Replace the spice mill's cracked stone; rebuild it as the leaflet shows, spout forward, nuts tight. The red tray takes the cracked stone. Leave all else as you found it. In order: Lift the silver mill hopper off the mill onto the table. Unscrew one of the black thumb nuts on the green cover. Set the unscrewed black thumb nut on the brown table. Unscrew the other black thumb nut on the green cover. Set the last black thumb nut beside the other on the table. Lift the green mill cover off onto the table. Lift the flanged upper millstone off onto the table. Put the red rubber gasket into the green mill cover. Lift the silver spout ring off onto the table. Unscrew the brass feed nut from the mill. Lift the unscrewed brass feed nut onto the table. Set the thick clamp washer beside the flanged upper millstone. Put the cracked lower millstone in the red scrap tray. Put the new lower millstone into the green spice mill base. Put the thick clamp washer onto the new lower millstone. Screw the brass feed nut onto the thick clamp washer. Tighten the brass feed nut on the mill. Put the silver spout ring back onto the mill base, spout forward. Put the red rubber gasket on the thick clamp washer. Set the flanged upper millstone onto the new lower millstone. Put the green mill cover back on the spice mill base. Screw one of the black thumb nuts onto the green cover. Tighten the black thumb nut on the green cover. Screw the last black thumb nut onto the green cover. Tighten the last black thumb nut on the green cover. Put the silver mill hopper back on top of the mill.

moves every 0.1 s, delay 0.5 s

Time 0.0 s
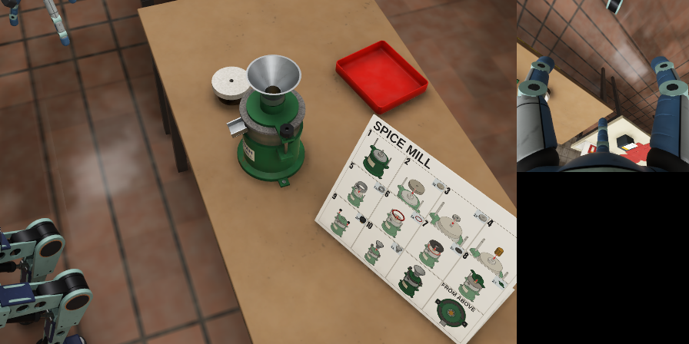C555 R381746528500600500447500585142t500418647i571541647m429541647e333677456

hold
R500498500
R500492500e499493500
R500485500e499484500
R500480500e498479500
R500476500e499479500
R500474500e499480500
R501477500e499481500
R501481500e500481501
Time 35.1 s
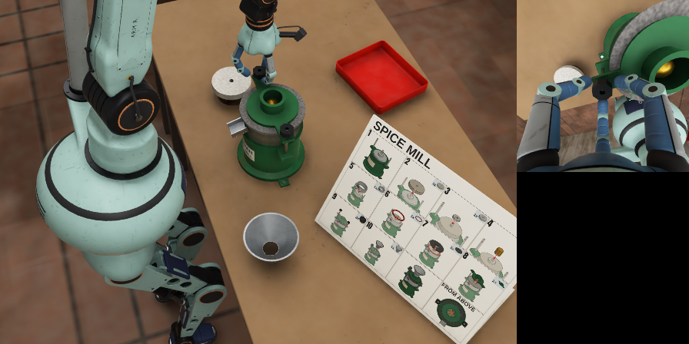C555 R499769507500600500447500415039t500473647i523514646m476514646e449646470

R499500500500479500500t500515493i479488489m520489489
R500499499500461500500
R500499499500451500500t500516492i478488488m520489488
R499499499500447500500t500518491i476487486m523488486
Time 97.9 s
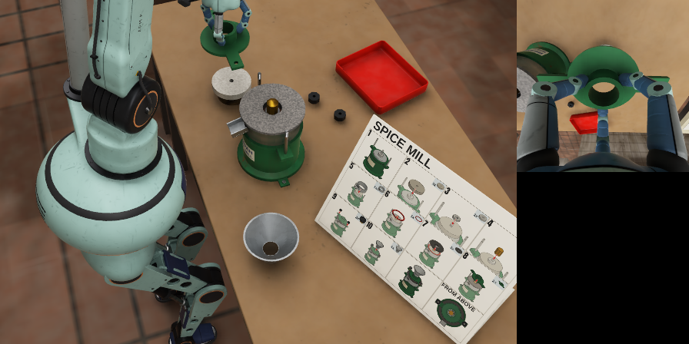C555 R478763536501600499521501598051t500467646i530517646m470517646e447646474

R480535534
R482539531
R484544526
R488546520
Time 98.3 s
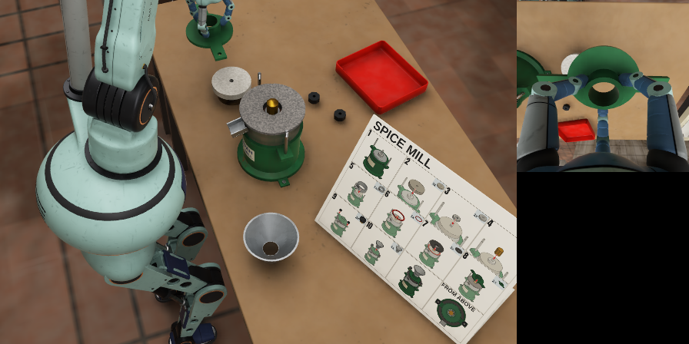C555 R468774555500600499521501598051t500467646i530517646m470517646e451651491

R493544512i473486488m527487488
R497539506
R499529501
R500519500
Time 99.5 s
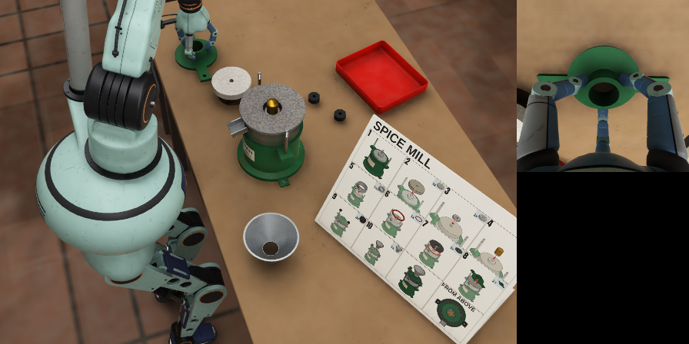C555 R457814574500600499521500598051t500468646i530517646m470517646e454677528

Rt500458500i533520501m466521501
Rt500434489i559534488m444533490
Rt500438481i555531485m447529487
Ri536520481m468517485
Rt500485489i516509487m482510486
Rt500491493
hold
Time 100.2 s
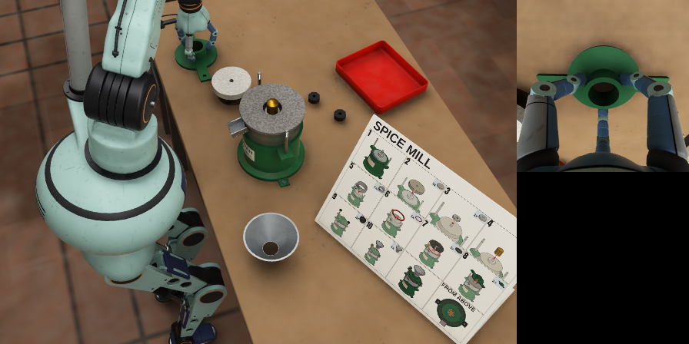C555 R457814574500600500521500598069t500456649i536521649m465522649e454677529

Rt500498497
Rt500502501i497499502m502499501
R500493500t500512509i488493508m511493508
R500484500t500512510i489493509m511493509
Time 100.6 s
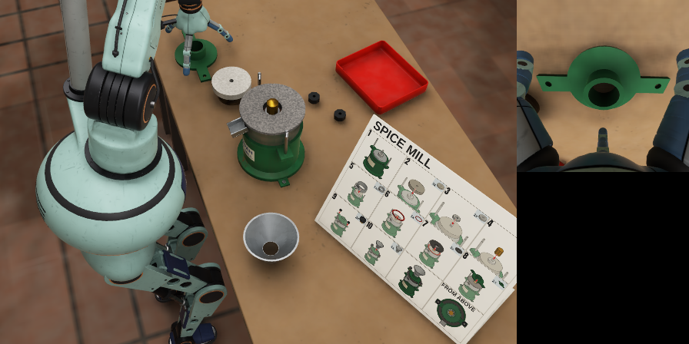C555 R457814574500600500521500598142t500397634i592553632m411551635e454677529

R500475499t500512509i490494507m510494507
R501470498t500503502i496497503m505497503
R504463493m502499502
R509457485t500502501i494497503m506497503
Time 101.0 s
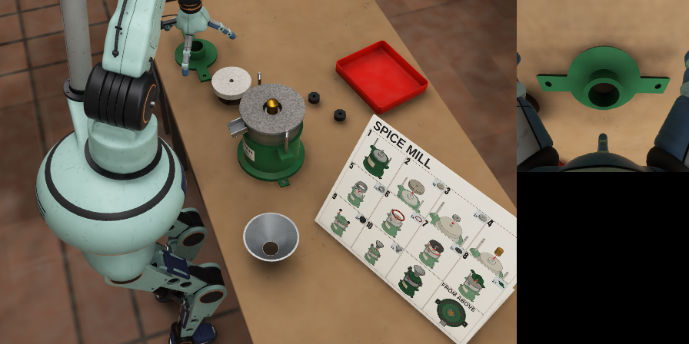C555 R457814574500600500521500598142t500392628i594554630m406555630e454677529

R514457477t500511505i483491508m517491508
R517460470t500520508i472485510m528484510
R520464466t500497499i504502498m497502499
R522467463t500492497i514508494m486508494
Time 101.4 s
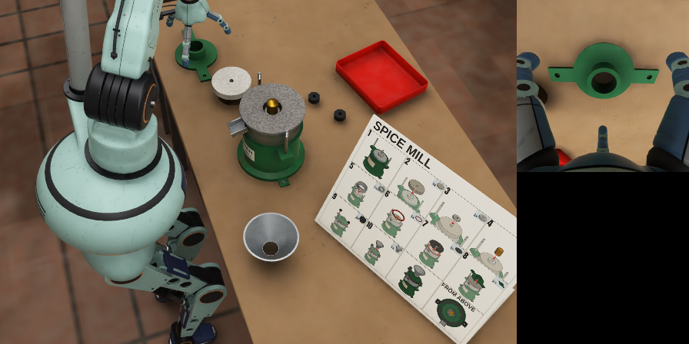C555 R457804574500600500521500598142t500405638i582547638m418547638e452671523

R522472461
R523475459t500497499
R525477458
R525478457
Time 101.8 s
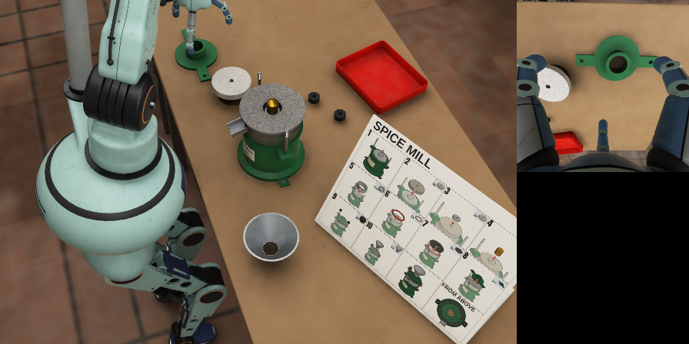C555 R462785565500600501521499598142t500415642i567539645m433539646e452659507

R525480457
R526483456
R526485455
R527486455
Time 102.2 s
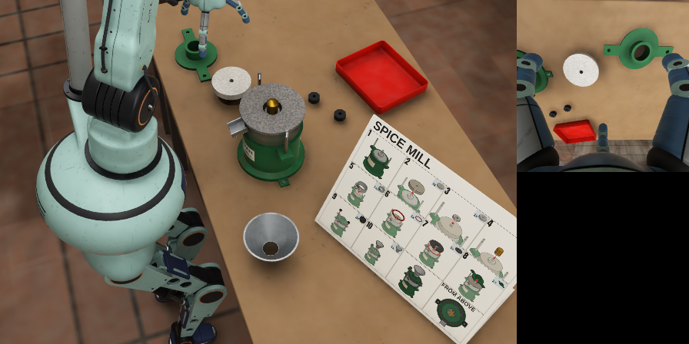C555 R472772547500600501521499598142t500407640i580546640m420546640e451650487

R527489455
R528491454
R527495453
R528498452
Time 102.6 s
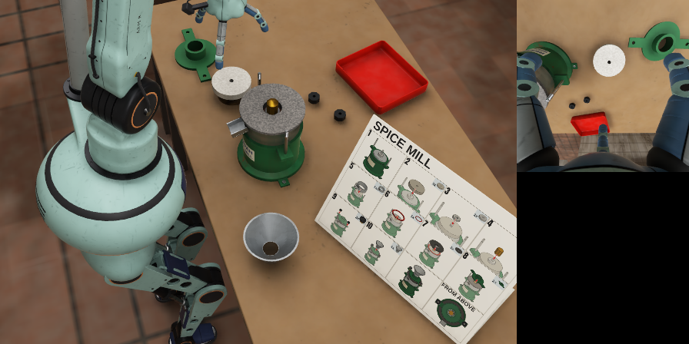C555 R483763528500600501521499598142t500406640i581547640m419547640e446646471

R526505457
R523512462
R516516474
R509516487
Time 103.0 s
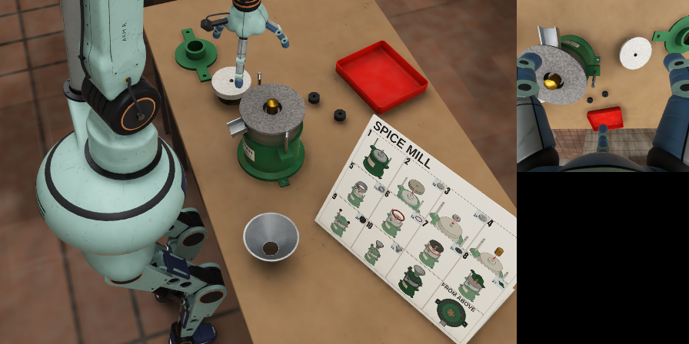C555 R494758508499600501521499598142t500406640i581547640m419547640e440644463

R504511495
R501504498
hold
hold
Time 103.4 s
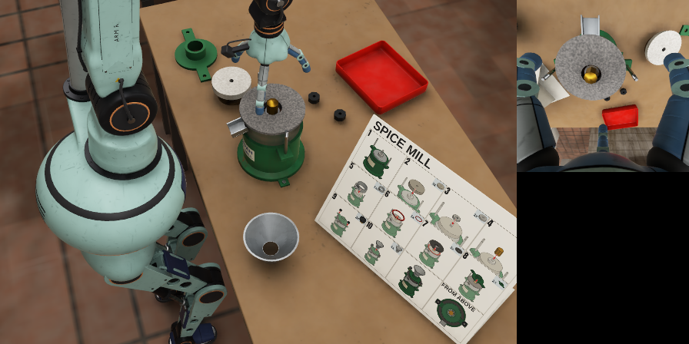C555 R504760489499600501521499598142t500406640i581547640m419547640e440644464

hold
hold
hold
R500501500
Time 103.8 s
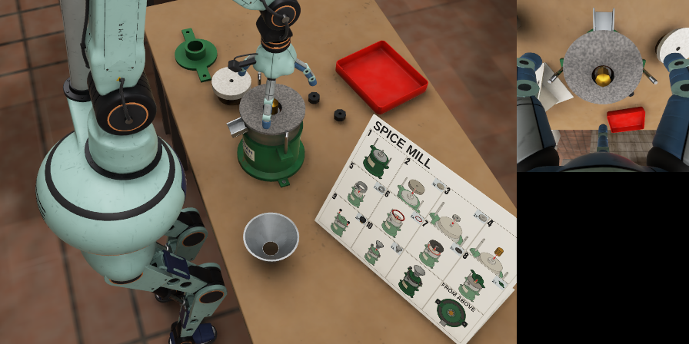C555 R507764485500600500521500598142t500406640i581547640m419547640e444645466

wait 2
R500504500500494500500
R499508499500488500500
R499513498500487500500
R500517498500488500500
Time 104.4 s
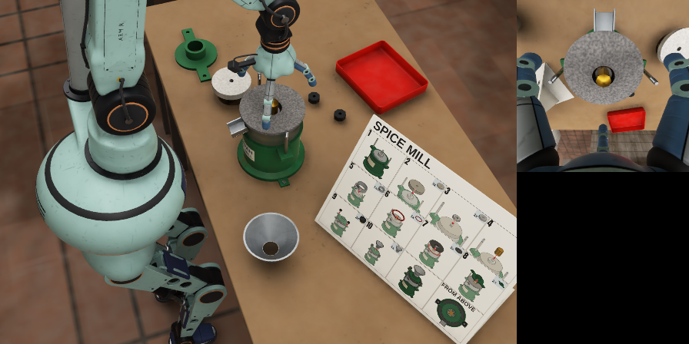C555 R507764485500600500521500598142t500406640i581547640m419547640e444645466

R500521499500493500500
R500522499
R500518500
R500513500
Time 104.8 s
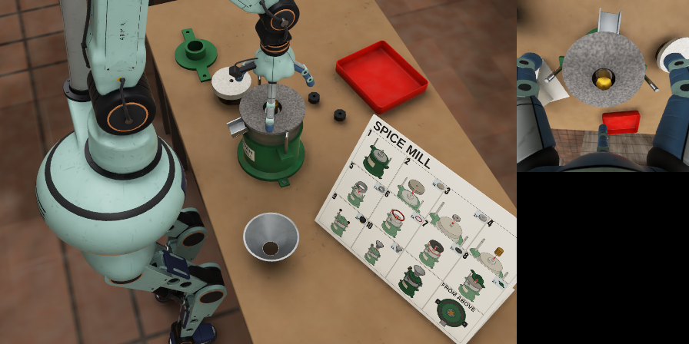C555 R506767485500600500509500600142t500406640i581547640m419547640e445645466

R500507500
R499503500500499500500
R499500500
hold
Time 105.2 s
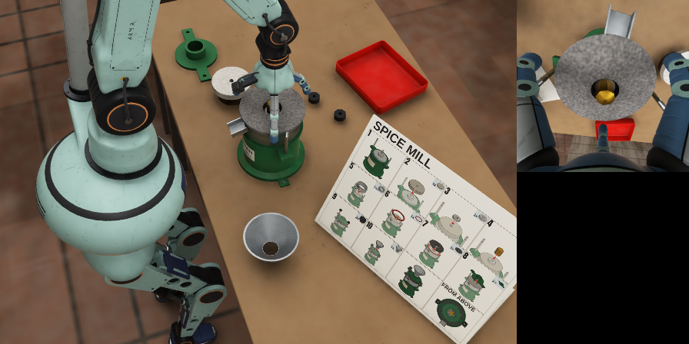C555 R506776484499600500501500600142t500406640i581547640m419547640e452647468

Rt500507505i495497504m505497504
Rt500513507i490494507m511494507
Rt500513506i489494506m511493506
Rt500510503i489494504m511493504
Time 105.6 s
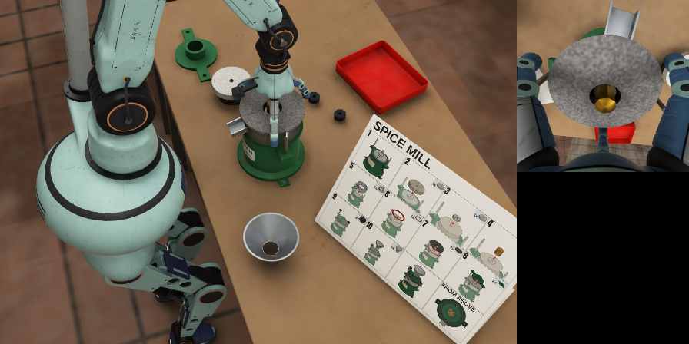C555 R506779485500600500500500600142t500406640i581547640m419547640e455648469

Rm499500500
R500500499i503502499
hold
Rt500498500i487492504m516491505
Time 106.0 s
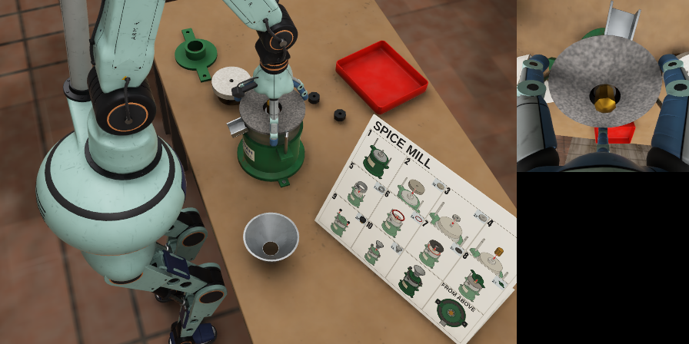C555 R506779485500600500500500600142t500415645i575543644m426543644e455647469

Rt500506502i474485506m527485507
Rt500514504i466480506m534481507
Ri469484505m531484506
hold
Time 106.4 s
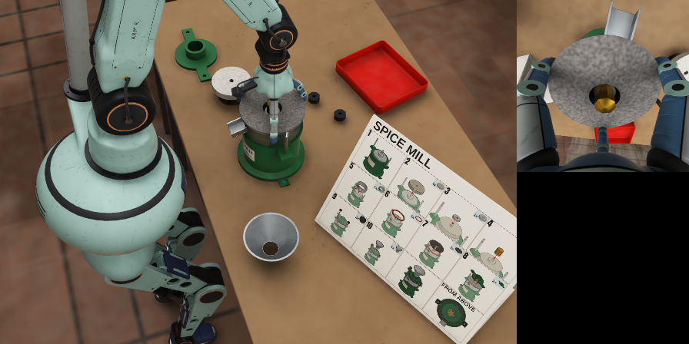C555 R506779485500600500500500600142t500423647i573542645m425543644e455647469

hold
R500493499t500515503
R500486499
R500482500
R500481500
R500479500
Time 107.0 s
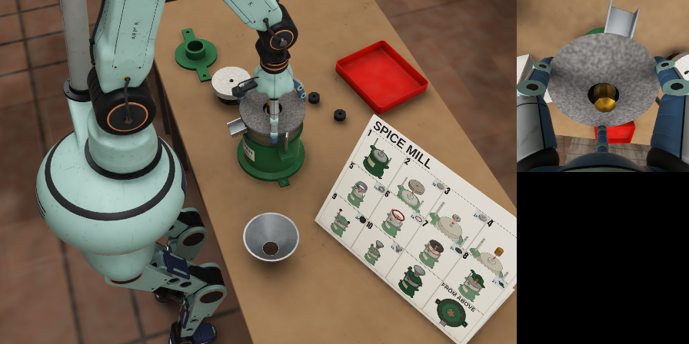C555 R506778485500600500500500600142t500422647i569538646m430538646e455647469

R500478500
R500480500
R500481503
R501480513
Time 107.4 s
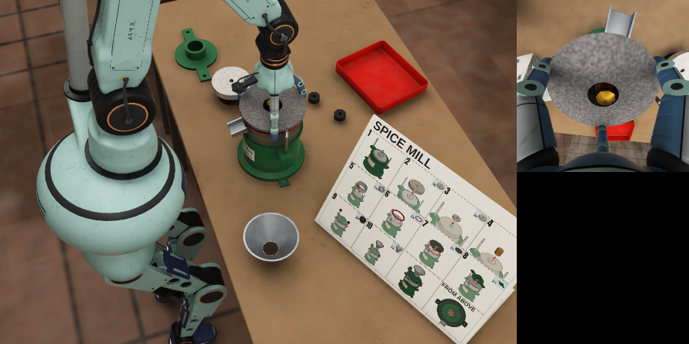C555 R506774484500600500500500600141t500421647i569537646m430538646e451646468

R500482525
R499489538
R499497547
R500503553501500500500
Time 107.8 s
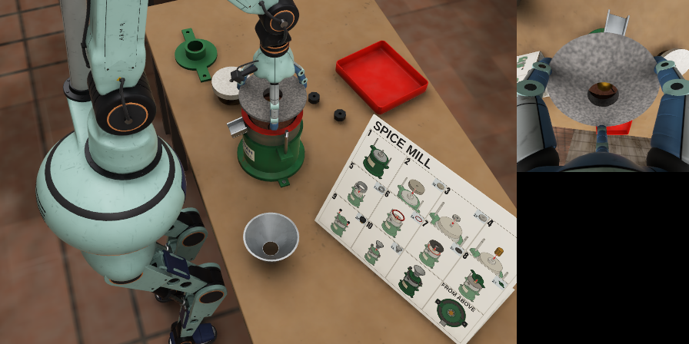C555 R506765484500600500500500600141t500421647i569537646m430538646e444645466

R500507553
R499510552
R499511551
R499512551
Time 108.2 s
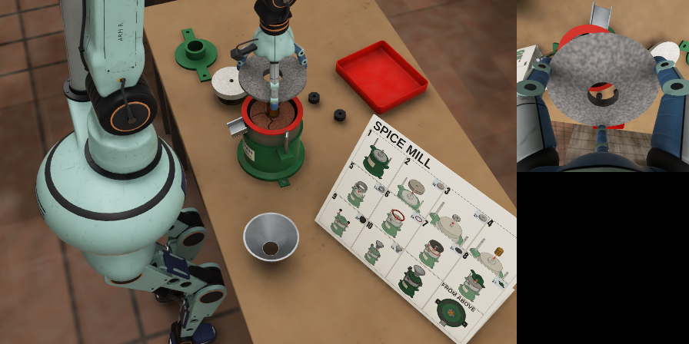C555 R506759495500600499500501600141t500421647i569537646m430538646e443644465

R499514551t500516504i470486505m529486505
R499516551
R499516551
R499517550
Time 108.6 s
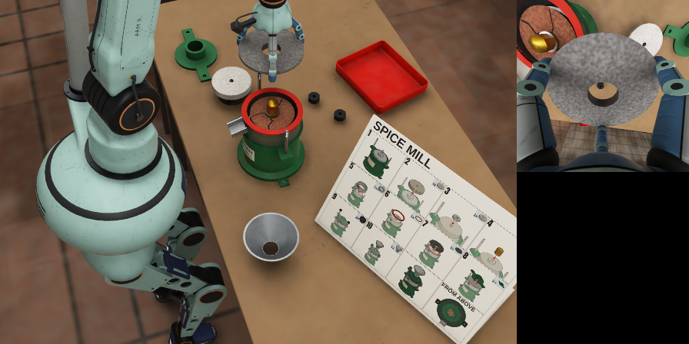C555 R506762518500600499500501600141t500421647i569537646m430538646e453647474

R499519550
R500520548
R500520548
R499522548
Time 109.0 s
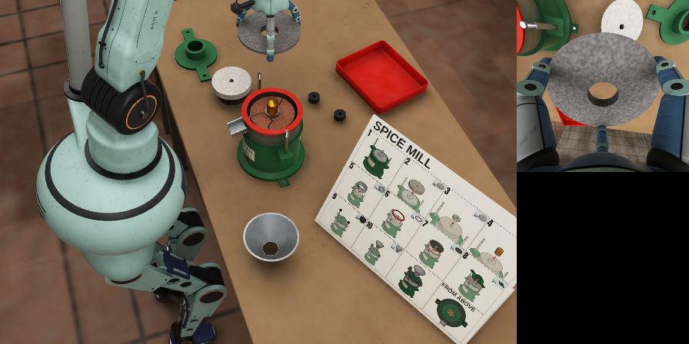C555 R506768540500600499500501600141t500421647i569537646m431537646e461653487

R499524546
R500526545
R500528545
R500531542
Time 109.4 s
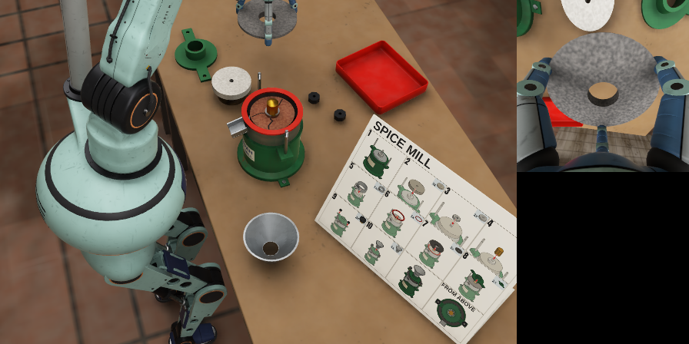C555 R506776562500600499500501600141t500421647i569537646m431537646e468663503

R499534537
R500537528
R501535517
R501528508
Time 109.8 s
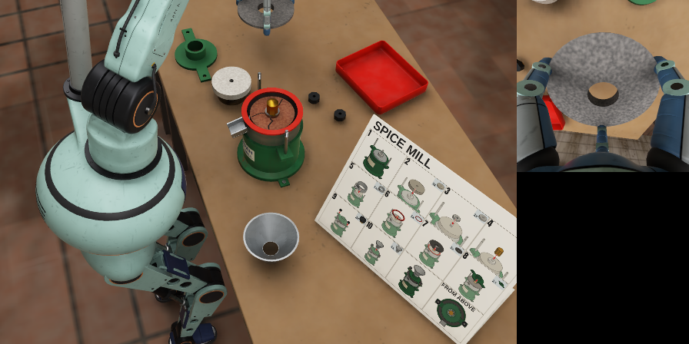C555 R506787582500600499500501600141t500421647i569537646m431537646e471677519

R500518502
R500508500
hold
hold
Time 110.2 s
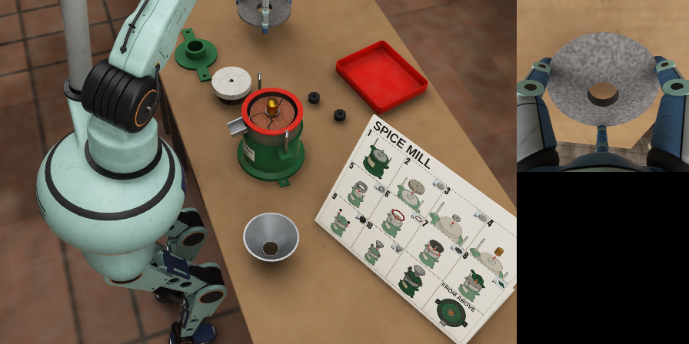C555 R506802598500600499500501600141t500421647i569537646m431537646e473695532

hold
hold
R500504500t500517504m528486505
R500509500
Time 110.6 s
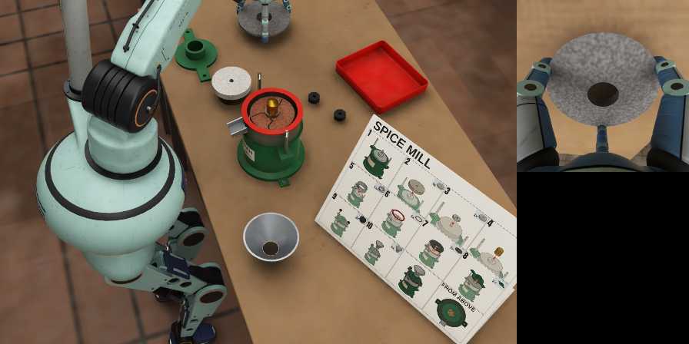C555 R506811601500600500500500600141t500421647i569537646m431537646e474701535

R500510500
R500508500
R500507500
R500504500
R500501500
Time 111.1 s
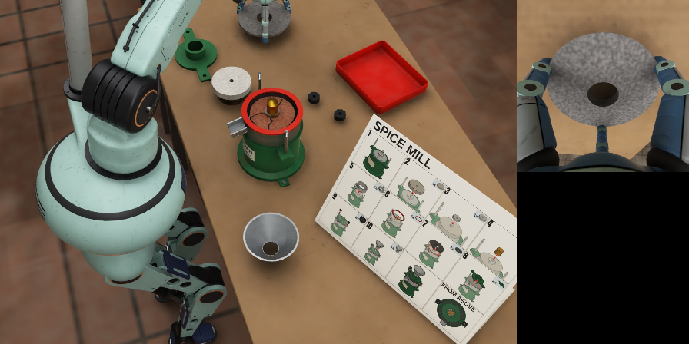C555 R506812601500600500500500600141t500421647i569537646m431537646e474702535

hold
hold
R500501499t500509503i485493504m514493504
Rt500499500i500500501m500500501
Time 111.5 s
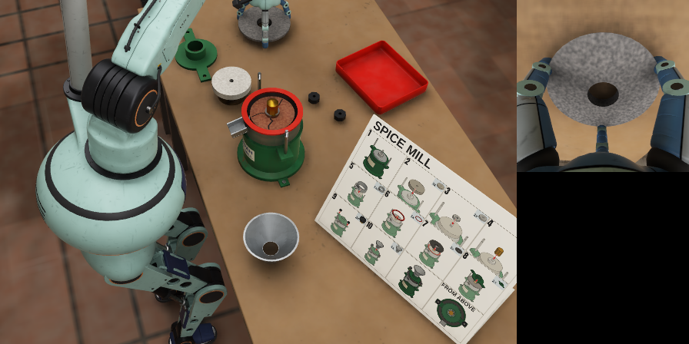C555 R506817601500600500500500600141t500421647i569537646m431537646e475705536

Rt500498500i502501500m498501500
Rt500496499i503502500m497502500
Rt500495498i504503499m497503499
Rt500495498i503503499m498503499
Ri501503499
Rt500499500i499501500m500501499
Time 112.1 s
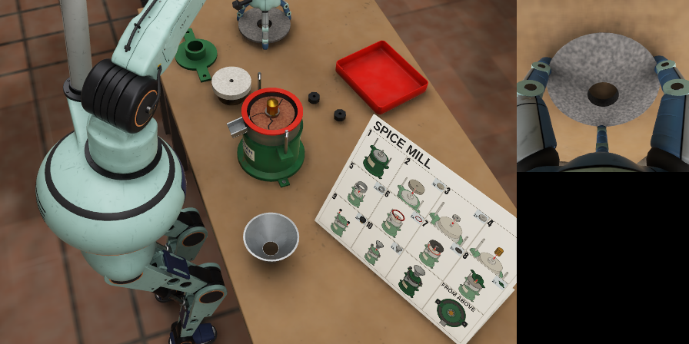C555 R506818601500600500500500600142t500420646i571538646m428539646e475706537

Rt500501501m501501500
hold
hold
Rt500501500
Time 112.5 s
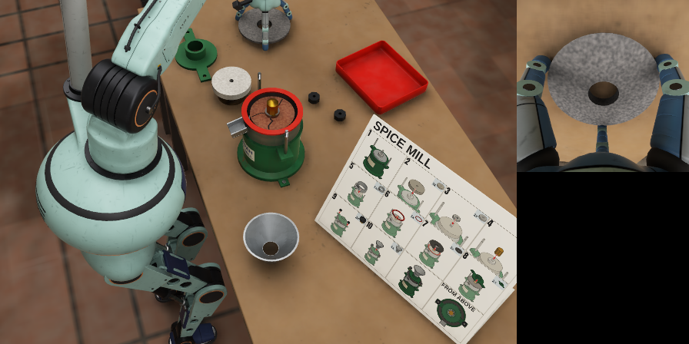C555 R506818601500600500500500600142t500414644i575542645m425542645e475705536

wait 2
R500491501t500494496i505503496m495503496
R500481500
R500472497i504503497
R500467493
R500462482500501500500
R501461471500502500500
R501462463500502500500
